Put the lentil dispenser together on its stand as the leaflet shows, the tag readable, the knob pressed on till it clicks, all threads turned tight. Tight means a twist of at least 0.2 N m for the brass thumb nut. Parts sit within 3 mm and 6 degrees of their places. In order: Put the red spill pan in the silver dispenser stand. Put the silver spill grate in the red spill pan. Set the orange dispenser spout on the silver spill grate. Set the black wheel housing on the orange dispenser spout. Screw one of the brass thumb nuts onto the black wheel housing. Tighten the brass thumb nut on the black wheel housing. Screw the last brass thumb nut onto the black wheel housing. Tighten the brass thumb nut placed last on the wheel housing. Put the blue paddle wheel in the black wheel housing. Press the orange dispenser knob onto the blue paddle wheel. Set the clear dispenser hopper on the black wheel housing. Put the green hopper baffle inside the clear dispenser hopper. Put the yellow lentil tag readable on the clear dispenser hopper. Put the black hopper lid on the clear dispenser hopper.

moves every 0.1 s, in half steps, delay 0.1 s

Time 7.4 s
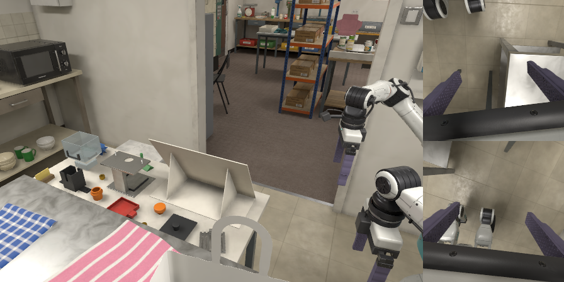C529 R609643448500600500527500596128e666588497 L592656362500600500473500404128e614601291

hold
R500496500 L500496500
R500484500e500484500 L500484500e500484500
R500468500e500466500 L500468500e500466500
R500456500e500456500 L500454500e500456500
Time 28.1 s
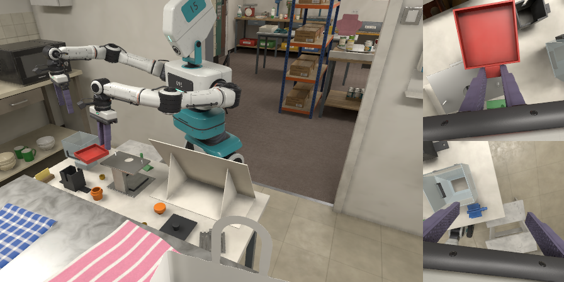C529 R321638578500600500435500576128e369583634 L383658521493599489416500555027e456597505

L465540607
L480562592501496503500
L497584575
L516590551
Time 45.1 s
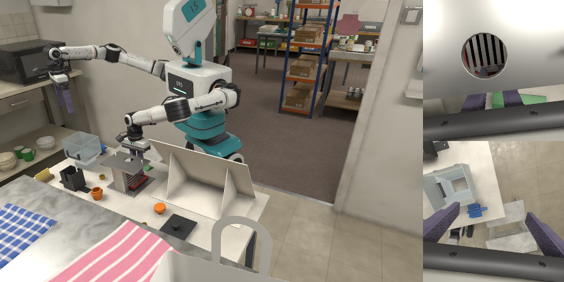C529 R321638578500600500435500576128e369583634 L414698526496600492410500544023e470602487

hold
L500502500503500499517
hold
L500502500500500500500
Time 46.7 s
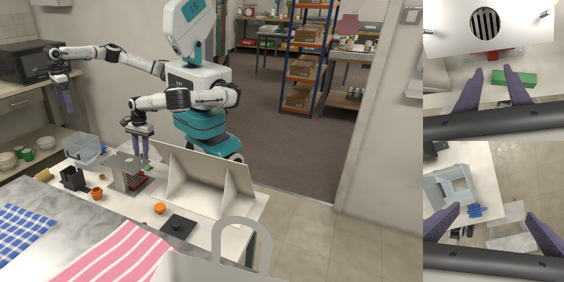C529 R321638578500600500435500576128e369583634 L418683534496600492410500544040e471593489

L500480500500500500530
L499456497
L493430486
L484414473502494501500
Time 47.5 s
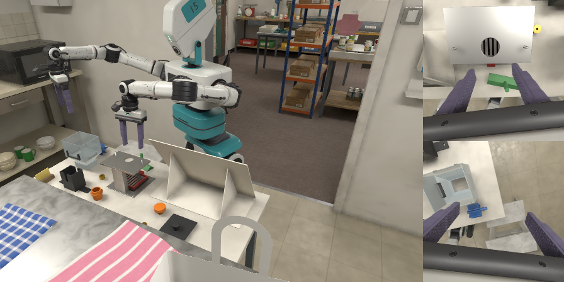C529 R321638578500600500435500576128e369583634 L409659522493600495403494523070e478584486

L432492403516426509500
L432502399517418510500
L435516402518416508500
L437532408518420508500
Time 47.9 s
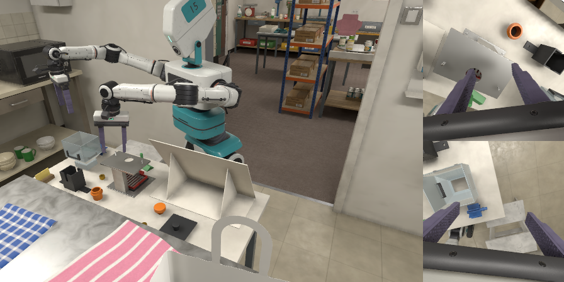C529 R321638578500600500435500576128e369583634 L394657501487599503407489464070e476589485

L444554424519428506500
L458570443517438506500
L467582472514448504500
L474584495512456503500
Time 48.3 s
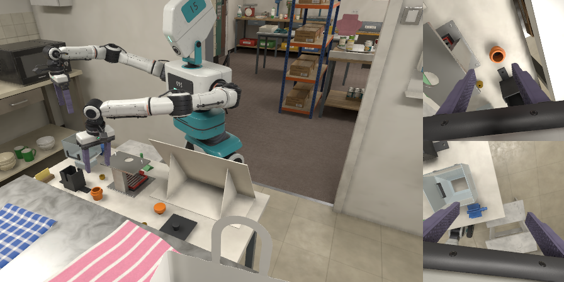C529 R321638578500600500435500576128e369583634 L384669486481598510438496422070e471600487

L483570508508470501500
L491548509504484502500
L495522506502492501500
hold
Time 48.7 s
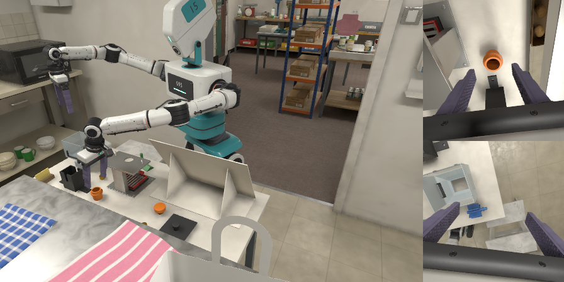C529 R321638578500600500435500576128e369583634 L381683487479597511455500411070e469606488

hold
hold
L497516501
L492534503499502502500
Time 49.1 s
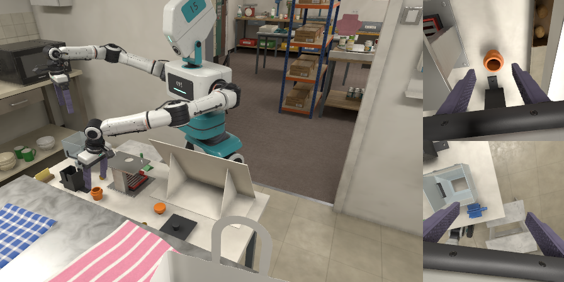C529 R321638578500600500435500576128e369583634 L380685487478597511455500411070e469607488

L491544505
L492544503
L492538503
L494528504
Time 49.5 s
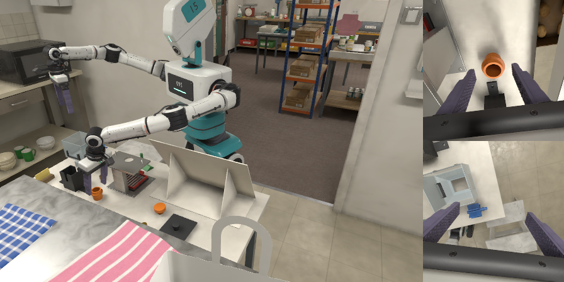C529 R321638578500600500435500576128e369583634 L378693488478597511454500411070e466613490

L496514500
hold
L500500500
L500500500498500499460
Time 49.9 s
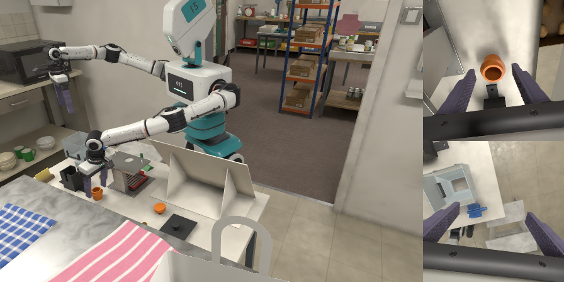C529 R321638578500600500435500576128e369583634 L378695488478597511454500411070e466614491

L500500500498500499460
L500500500500500500460
L500500500500500500460
L500500500500500500462
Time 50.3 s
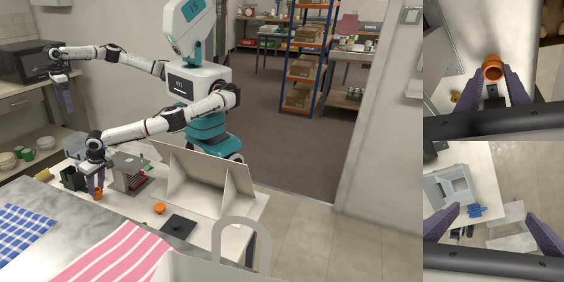C529 R321638578500600500435500576128e369583634 L378695488478597510455499411038e465614491

hold
L500496500
L500484500
L500470500
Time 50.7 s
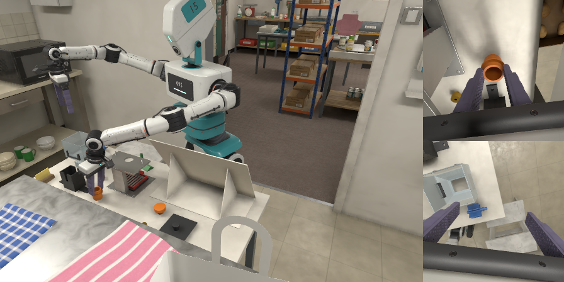C529 R321638578500600500435500576128e369583634 L378694488478597510454499411037e466613491

L500466500
L500470500
L500482500
hold
